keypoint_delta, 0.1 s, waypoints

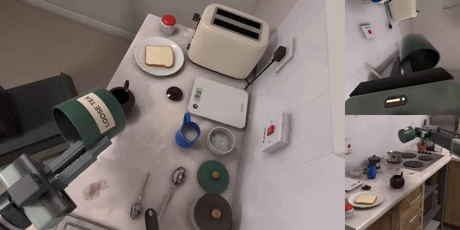R -63 375 131, 70 -14 70, -71 0 70, 8. Camera 703, 15 88 45, 99 -17 0

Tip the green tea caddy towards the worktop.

R511545514493580503504580492
